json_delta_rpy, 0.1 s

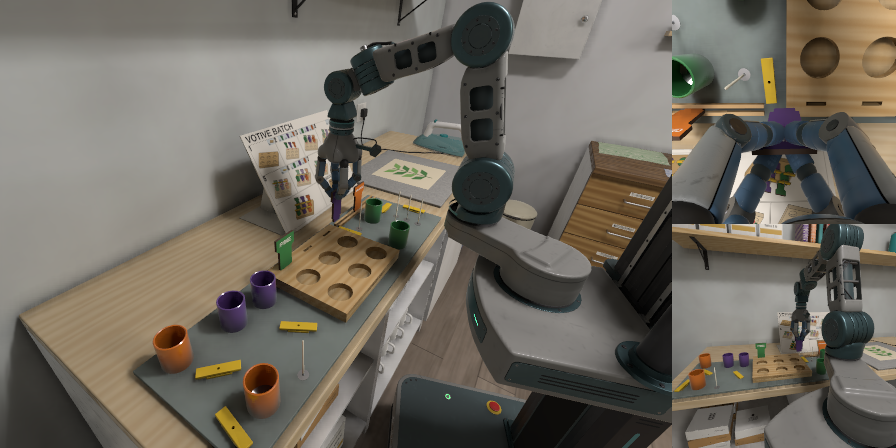R 514 -191 146, 0 -1 -100, 90 43 0, 8, tips 0 -12 157, 13 0 157, 0 15 157, -16 0 157. Camera 357 580 520, 17 -84 -52, -97 -23 5

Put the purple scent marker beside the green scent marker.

{"arm": {"position": {"x": 3.1, "y": 22.0, "z": 0.3}, "rotation": {"roll": -1.2, "pitch": -2.7, "yaw": 0.5}, "grip": 0.00}}
